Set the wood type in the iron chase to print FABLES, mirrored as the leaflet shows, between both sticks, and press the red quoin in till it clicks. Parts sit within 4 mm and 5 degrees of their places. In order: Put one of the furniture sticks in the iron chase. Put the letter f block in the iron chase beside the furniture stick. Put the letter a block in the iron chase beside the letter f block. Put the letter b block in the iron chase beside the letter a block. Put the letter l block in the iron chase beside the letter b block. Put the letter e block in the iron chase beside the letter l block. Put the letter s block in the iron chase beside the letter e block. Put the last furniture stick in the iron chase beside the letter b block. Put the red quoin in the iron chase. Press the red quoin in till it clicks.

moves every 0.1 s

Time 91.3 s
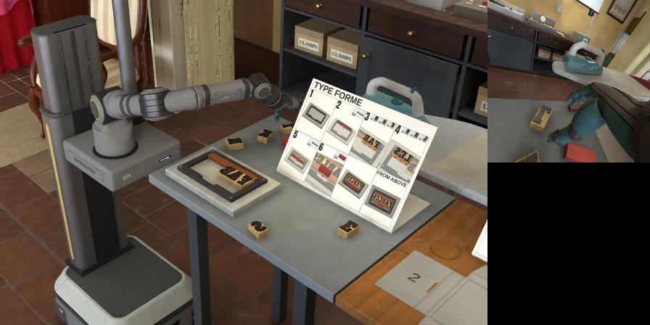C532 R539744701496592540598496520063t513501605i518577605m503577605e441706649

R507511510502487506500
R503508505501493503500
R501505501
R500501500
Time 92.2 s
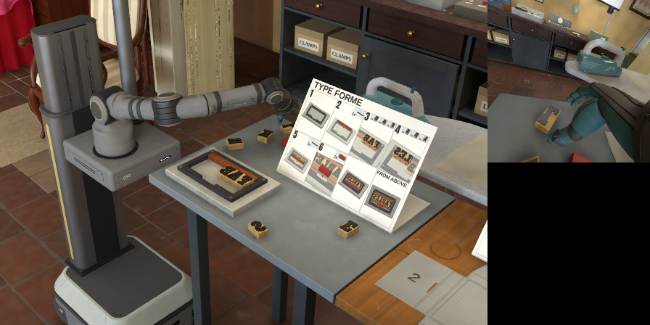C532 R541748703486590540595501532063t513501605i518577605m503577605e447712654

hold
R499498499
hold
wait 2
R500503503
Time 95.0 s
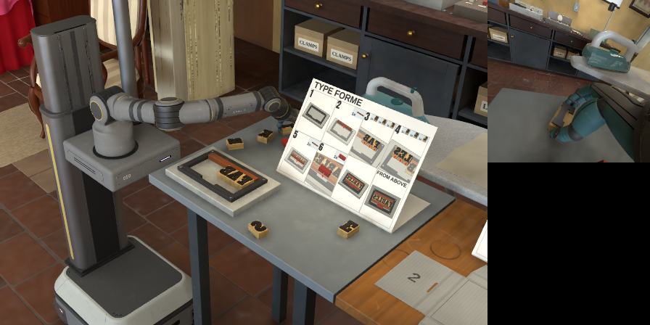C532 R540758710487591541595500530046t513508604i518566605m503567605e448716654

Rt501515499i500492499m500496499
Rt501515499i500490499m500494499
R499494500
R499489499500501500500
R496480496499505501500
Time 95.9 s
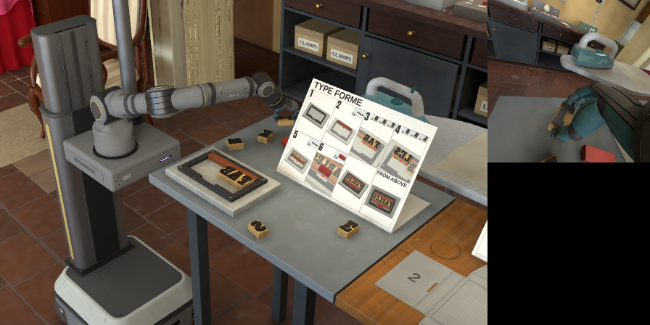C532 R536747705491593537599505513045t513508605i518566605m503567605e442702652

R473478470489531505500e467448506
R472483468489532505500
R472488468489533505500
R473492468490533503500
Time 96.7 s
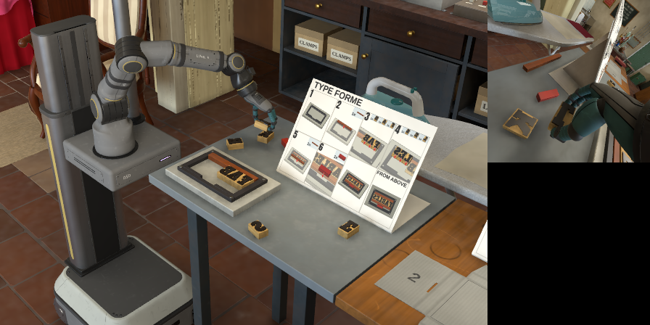C532 R517740682505599515575506434045t513508605i518566605m503567605e421673665

R473499469493534498500e488486522
R473499469493534497500
R473499469494534497500
R473499469494534496500
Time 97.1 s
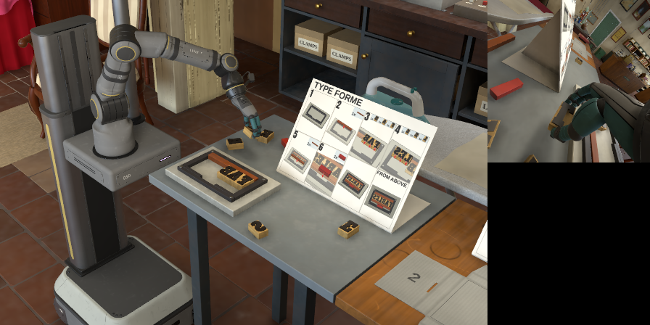C532 R507740671512599503541497409045t513508605i518566605m503567605e416668673

R473499469495534495500
R473500469496534494500
R472500469497534492500
R472501469497534491500
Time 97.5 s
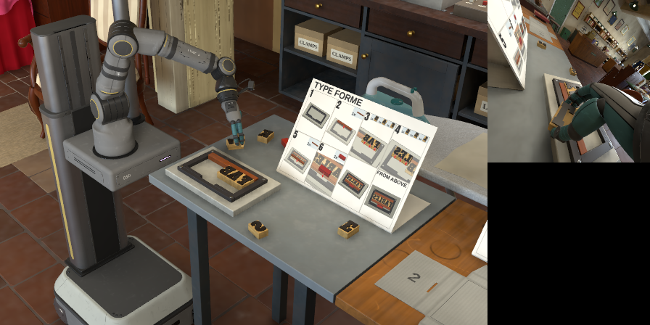C532 R497740659519598491499491400045t513508605i518566605m503567605e415666676

R473501468497533491500
R473502468498533490500e498501496
R473502469499533489500e497501495
R474503470500531488500e496500496
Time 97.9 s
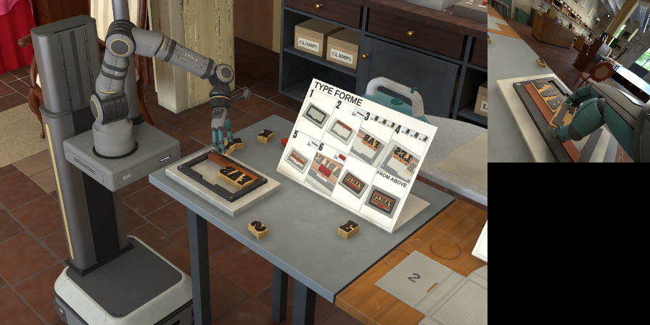C532 R488740647525594479457492410045t513508605i518566605m503567605e414666676

R476505472500528489500
R481508477500522491500
R486510483500517493500
R492511490500510496500
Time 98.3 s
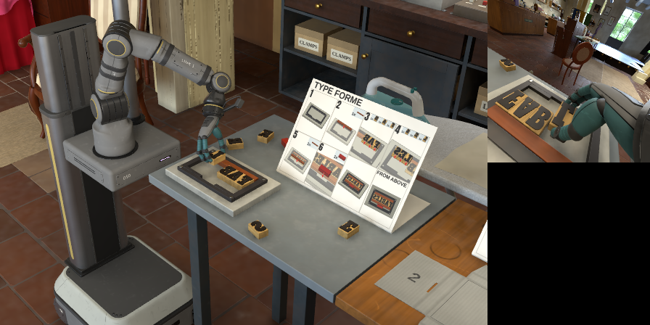C532 R480743638529591471431499427045t513508605i518566605m503567605e413666675

R496510496
hold
R499503499
R500500499
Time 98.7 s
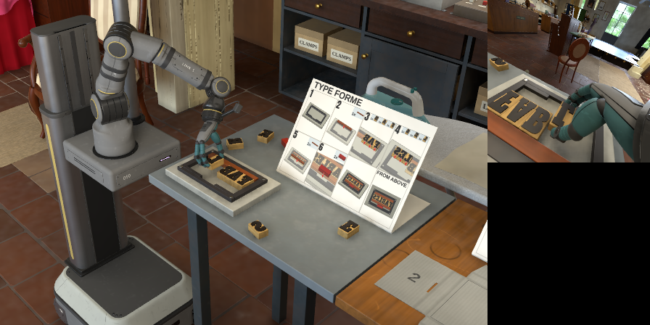C532 R479745637530590469428500430045t513508605i518566605m503567605e414667674

R500500499
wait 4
R500500500
hold
hold
hold
R500505498500500499500
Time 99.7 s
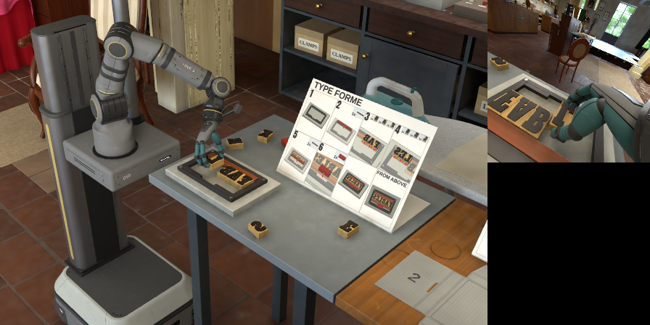C532 R480746637530590469428500430045t513508605i518566605m503567605e414667673

R501510497
R501515497
R501517498
R501514498501500500500
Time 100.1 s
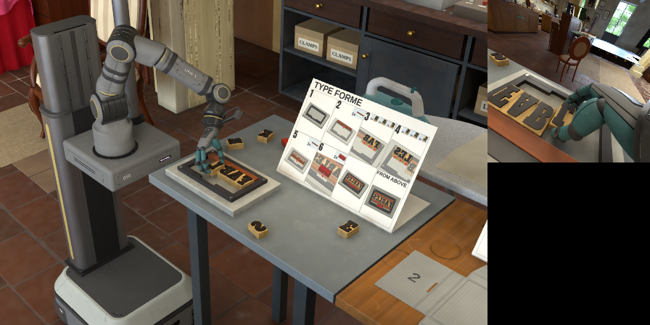C532 R480751637530590469428500430045t513508605i518566605m503567605e416668671

R501510498
R501504498
hold
hold
R500500499501500501500t501508500i499495500m500497500
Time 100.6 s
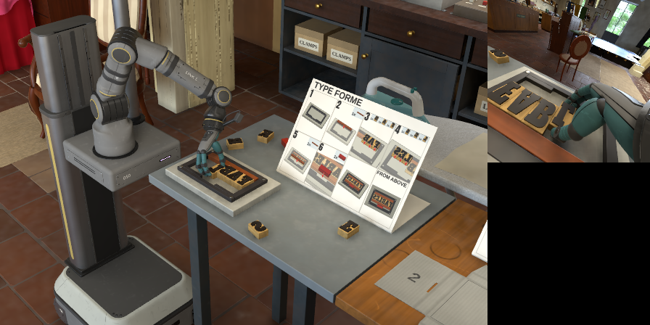C532 R480753636530590470428501430045t513508605i518566605m503567605e417669670

R500500499502500502500t500501500i500499500m500499500
R501499499503500502500t500499500i500501500m500501500
R500499499503500502500t500499500i500502500m500502500
R500497498507500499500t500498500i500502500m500503500
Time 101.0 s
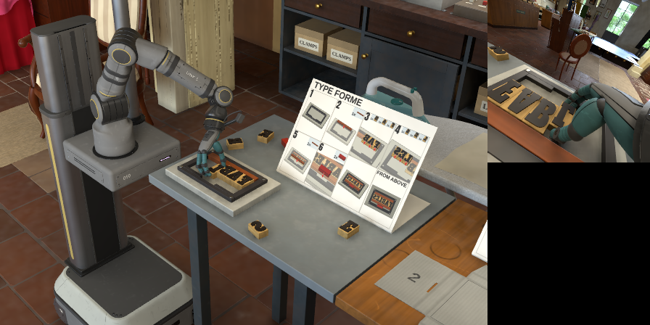C532 R481753636528592473428501430049t513506605i518568605m503568605e418670669

R499495497511499495500t500498500i500503500m500503500
R498493496516499491500t500496500i500506500m500505500
R499493496517499490500t500498500e479492504
R503495501513499493500t500500499m500503500
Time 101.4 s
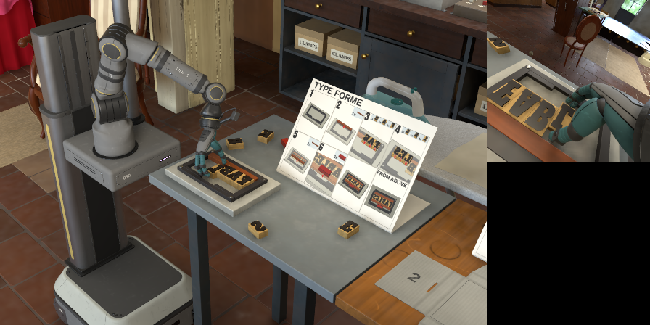C532 R481750636537592491430521432057t513503605i518574605m503573605e412667671

R507497505508500496500t500501500m500502500
R510499509
R510499509
R507500506
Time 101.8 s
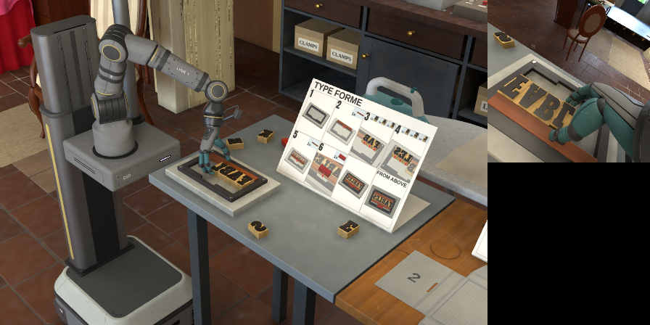C532 R484750639539592495431526433057t513504605i518574605m503574605e412667670

R503500503
hold
hold
R498496498m500499500
R497492497
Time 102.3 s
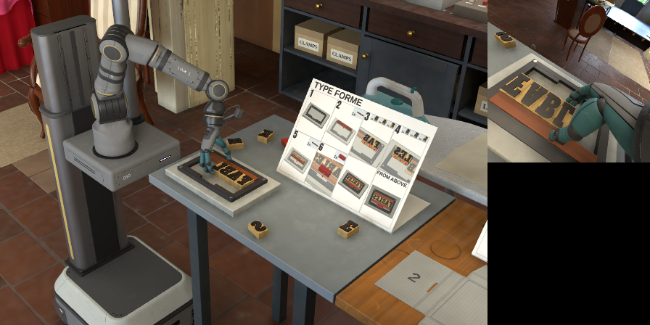C532 R484749639539592495431526433058t513504605i518574605m504575605e412668670

R497485497m500498500
R499479498m500499500
R500475499
R500475499
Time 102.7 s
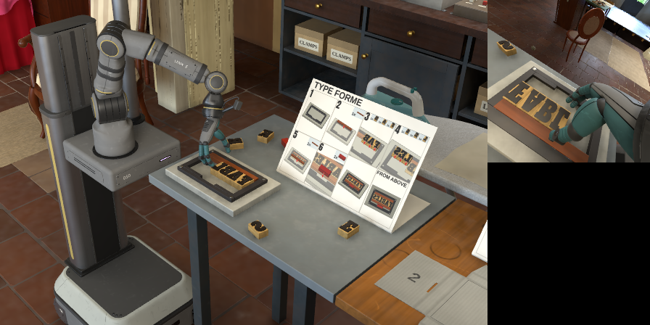C532 R484742639539592495431526433057t513504605i518574605m504574605e410666673

R499483499
R499492499
R500498499
hold
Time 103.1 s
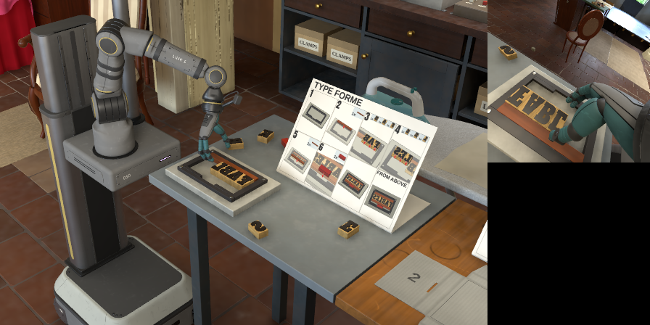C532 R484739639539592495431526433057t513504605i518574605m504574605e409665675

hold
hold
B500497504
B501492513
B501486523
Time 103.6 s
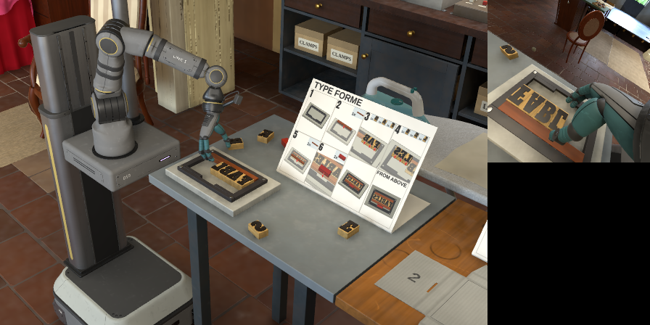C532 R484739640539592495432526432057t513504605i518574605m504574605e408665674

B502480533
B503474542
B504469550
B504465558
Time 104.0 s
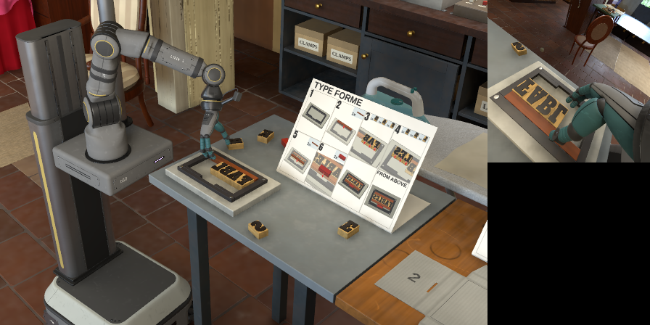C532 R484739643540592500440526424057t513504605i518574605m504574605e405665669

B504460565
B505456571
B506453576
R500500499 B507451580
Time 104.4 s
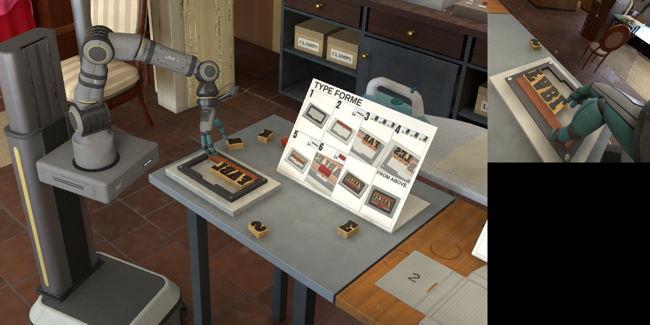C532 R483739650539592508456526414057t513504605i518574605m504574605e401665659

B508450583
B508449585
B507448585
B507449584
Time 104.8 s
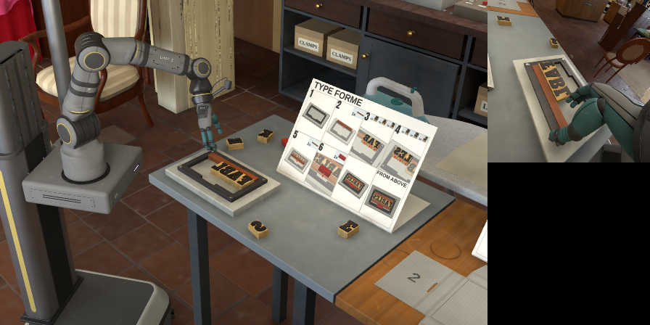C532 R481739658536592517479526406057t513504605i518574605m504574605e399665647

B507450582
B507452579
B506454574
B506458569
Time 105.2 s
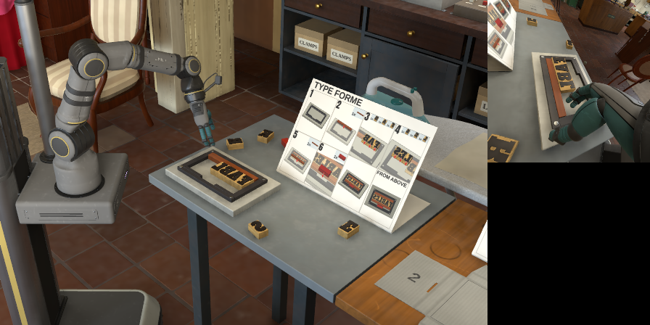C532 R477739664531592525501526403057t513504605i518574605m504574605e399665635

B505462563
B504466556
B503471547
B502476538
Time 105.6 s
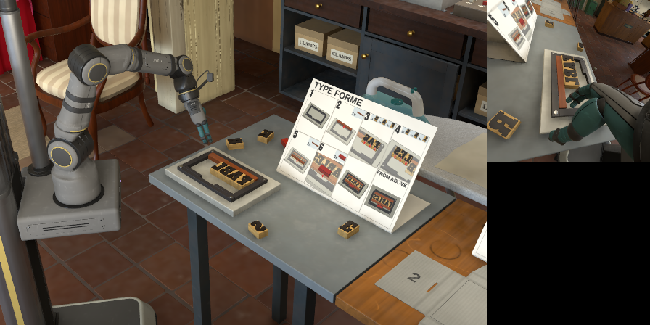C532 R473739668526592530517526405057t513504605i518574605m504574605e401665626

B502482529
B501488520
B501494510
B501496508
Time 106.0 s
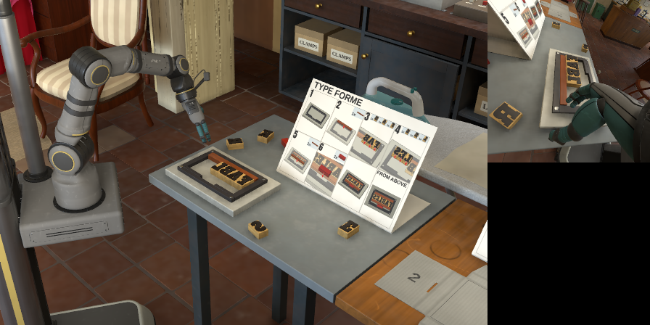C532 R472739669524592531523526406057t513504605i518574605m504574605e403665623

B502491516
B505482530
B508472544
B510465556
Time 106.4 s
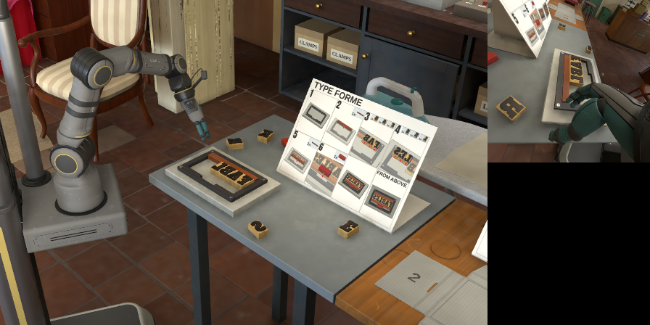C532 R471739672522592533530526408057t513504605i518574605m504574605e406665620

B512460566
B514457573
B515455576
B515454576
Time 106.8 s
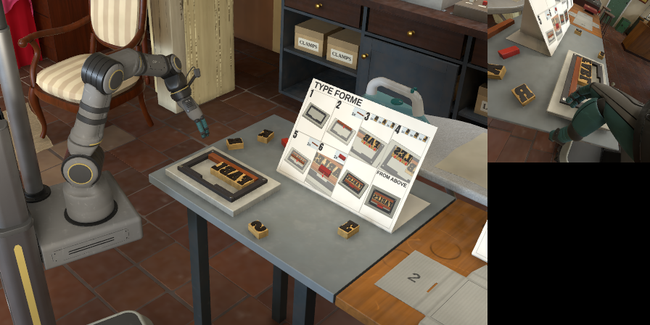C532 R468739676515592537548526416057t513504605i518574605m504574605e414665612

B514456573
B512460566
B510466556
B508474544
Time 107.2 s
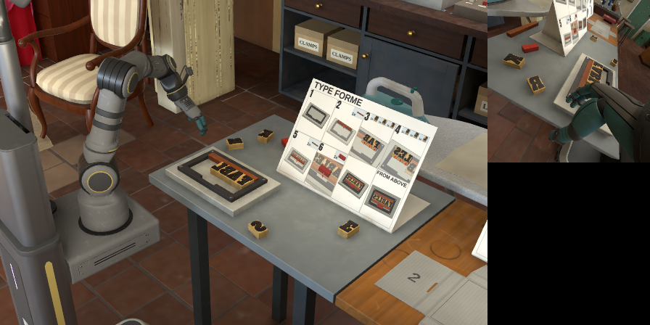C532 R464739679507592539563526427057t513504605i518574605m504574605e424665607

B505482531
B502491516
hold
hold
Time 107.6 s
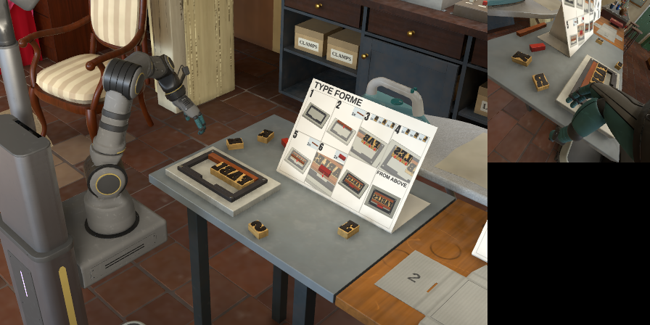C532 R463739681505592539567526431057t513504605i518574605m504574605e427665606

hold
hold
R507500497499498499500t500497500i500503500m500504500
R515500493497496498500
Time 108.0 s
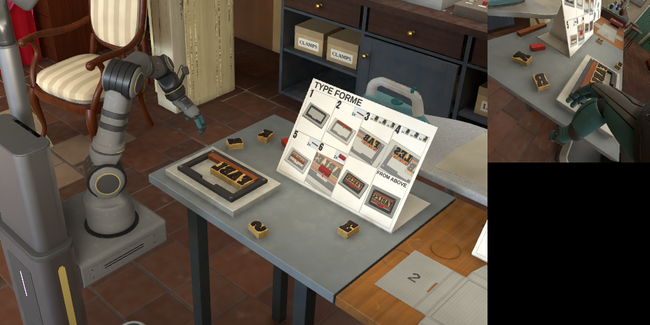C532 R463739680505592539568525431058t513504605i518575605m504574605e427665606

R529500487495492495500
R540501482493489494500
R549501477492486492500
R555501474491484492500
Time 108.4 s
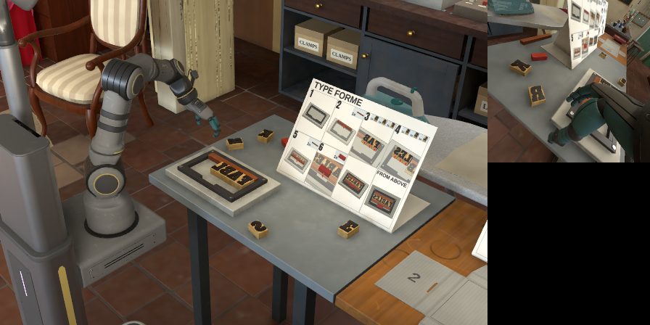C532 R476739675507594532577515439063t513502605i518577605m503577605e427665604

R557500471491483492500
R557501468490484492500
R556501466490484492500
R555501465490484493500
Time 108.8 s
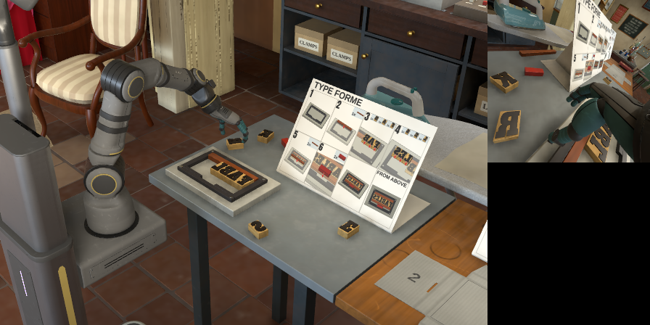C532 R497740663511597522589500455063t513502605i518577605m504577605e428665601

R553500463490484494500e510502489
R552500462490484494500
R551500459490484494500
R549500459490484494500
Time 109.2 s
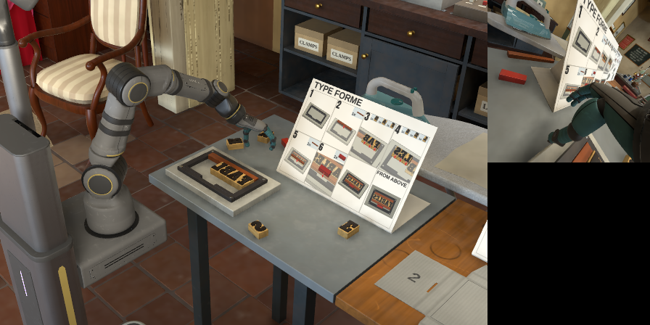C532 R516740649514598512596489475063t513502605i518577605m504577605e432665597

R547500456490484495500
R545500454489484496500
R544499452489483496500
R542500451488483497500e518508478
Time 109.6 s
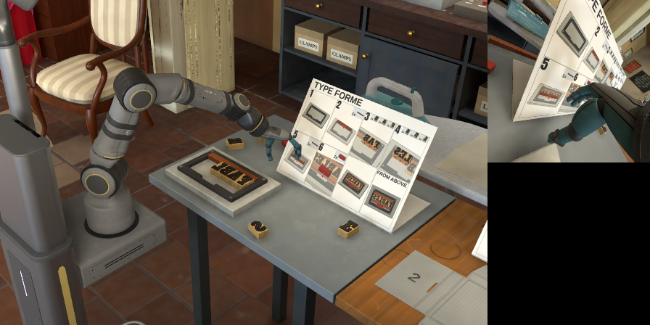C532 R533740632518598502598482498063t513502605i518577605m504577605e437667592

R540500450488482497500e519511474
R538500449487482497500e520514469
R536500448487481497500
R535500447486481498500
